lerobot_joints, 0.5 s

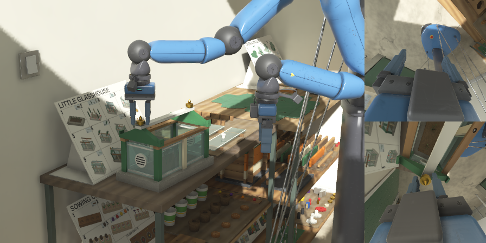R joints -29 44 49 0 -93 116, 601 76 223, 0 0 -100, -100 -5 0, 35. L joints 15 -35 142 0 -107 -15, 212 252 216, 0 0 -100, 0 -100 0, 94. Torso joints 836. Base. Camera 338 1846 734, 7 -96 -28, -100 -7 1
{"right_j1.pos": -29.2, "right_j2.pos": 43.8, "right_j3.pos": 49.5, "right_j4.pos": -0.1, "right_j5.pos": -93.3, "right_j6.pos": 116.3, "right_grip.pos": 38, "left_j1.pos": 15.3, "left_j2.pos": -35.1, "left_j3.pos": 142.0, "left_j4.pos": 0.0, "left_j5.pos": -106.9, "left_j6.pos": -15.4, "left_grip.pos": 100, "t1.pos": 836.4, "forward.pos": 0.0, "left.pos": 0.0, "turn_left.pos": 0.0}

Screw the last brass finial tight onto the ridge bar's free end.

{"right_j1.pos": -29.2, "right_j2.pos": 44.2, "right_j3.pos": 48.9, "right_j4.pos": -0.1, "right_j5.pos": -93.3, "right_j6.pos": 53.3, "right_grip.pos": 38, "left_j1.pos": 15.3, "left_j2.pos": -35.1, "left_j3.pos": 142.0, "left_j4.pos": 0.0, "left_j5.pos": -106.9, "left_j6.pos": -15.4, "left_grip.pos": 100, "t1.pos": 836.4, "forward.pos": 0.0, "left.pos": -0.2, "turn_left.pos": 0.0}
